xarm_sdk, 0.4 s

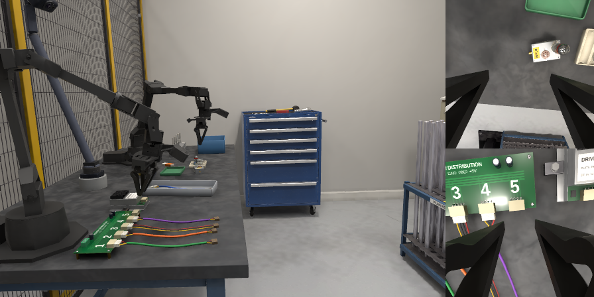R 287 -343 905, -19 1 -98, 4 100 0, 33. L 412 137 966, -6 -2 -100, -3 100 -2, 66. Camera 530 -1205 1161, -2 99 -17, 100 2 -4
right.set_servo_cartesian([286.5, -343.0, 905.3, 180.0, -11.0, 177.9])
right.set_gripper_position(422)
left.set_servo_cartesian([411.9, 137.5, 965.9, -179.0, -3.4, -178.1])
left.set_gripper_position(850)

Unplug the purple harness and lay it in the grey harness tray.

right.set_servo_cartesian([286.5, -390.6, 876.7, 180.0, -12.0, 180.0])
left.set_servo_cartesian([411.9, 137.4, 965.7, -179.0, -3.4, -178.2])
